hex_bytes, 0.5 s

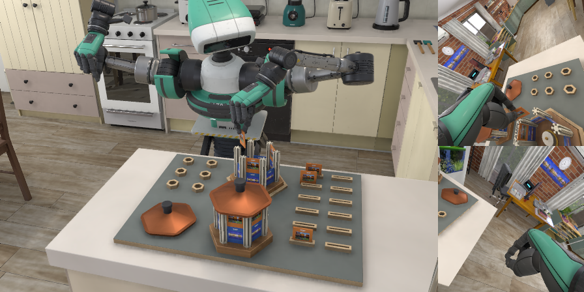R -403 431 1301, 0 100 0, -38 0 -92, 0, tips 13 41 123, 19 51 125, 6 44 68, -10 41 60, -21 40 55. L 48 516 1066, -5 99 -16, 93 10 34, 0, tips 15 -41 124, 16 -54 126, 7 -44 66, -10 -41 59, -22 -41 53. Base. Camera 718, -1 47 88, 100 3 0

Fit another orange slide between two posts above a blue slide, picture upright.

800800800800800800FFF80080080080080080080080080080080080080080080082B7E287A812807840FFF800800800800800800800800800800800800800800800800800800
